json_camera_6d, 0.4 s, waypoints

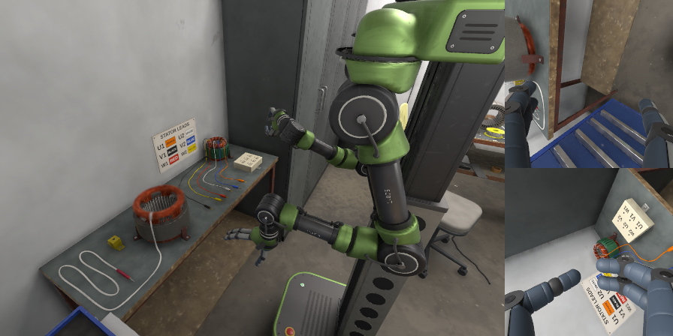R 73 -208 1160, -37 -1 93, 1 100 2, 17, tips 0 -18 129, 12 17 130, -12 17 130. L -31 288 869, -60 52 62, 71 70 10, 126, tips 0 75 145, 12 -74 147, -12 -74 147. Base. Camera 1578, 0 -85 -53
{"right": {"position": [0.073, -0.208, 1.160], "rotation": [0.930, -0.015, 0.367, 0.010, 1.000, 0.017], "gripper": 0.017, "thumb": [0.000, -0.018, 0.129], "index": [0.012, 0.017, 0.130], "middle": [-0.012, 0.017, 0.130]}, "left": {"position": [-0.031, 0.288, 0.869], "rotation": [0.382, -0.492, 0.782, 0.706, 0.701, 0.096], "gripper": 0.126, "thumb": [0.000, 0.075, 0.145], "index": [0.012, -0.074, 0.147], "middle": [-0.012, -0.074, 0.147]}, "base": [0.000, 0.000, 0.000]}

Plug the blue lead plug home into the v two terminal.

{"right": {"position": [0.041, -0.124, 1.192], "rotation": [0.709, -0.404, 0.578, 0.368, 0.911, 0.186], "gripper": 0.018, "thumb": [0.000, -0.018, 0.130], "index": [0.012, 0.017, 0.130], "middle": [-0.012, 0.017, 0.130]}, "left": {"position": [-0.031, 0.288, 0.869], "rotation": [0.382, -0.492, 0.782, 0.706, 0.701, 0.096], "gripper": 0.126, "thumb": [0.000, 0.075, 0.145], "index": [0.012, -0.074, 0.147], "middle": [-0.012, -0.074, 0.147]}, "base": [0.000, 0.000, 0.000]}
